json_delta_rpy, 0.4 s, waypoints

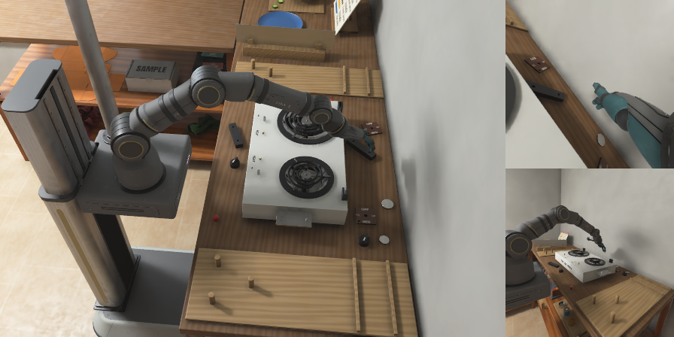R 685 136 115, 6 1 -100, 98 17 6, 0, tips 46 88 62, 19 99 99, 3 101 103. Base. Camera 480 -885 1140, -6 67 -74, 100 9 0

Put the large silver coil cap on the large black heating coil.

{"arm": {"position": {"x": 51.6, "y": -78.8, "z": -70.9}, "rotation": {"roll": 0.3, "pitch": -1.6, "yaw": -15.2}, "grip": 0.01, "thumb": {"thumb_x": 0.1, "thumb_y": 0.3, "thumb_z": 0.1}, "index": {"index_x": -0.1, "index_y": -0.2, "index_z": 0.1}, "middle": {"middle_x": 0.0, "middle_y": 0.7, "middle_z": -0.1}}, "base": {"forward": 0.0, "left": 0.2, "turn_left": 0.0}}
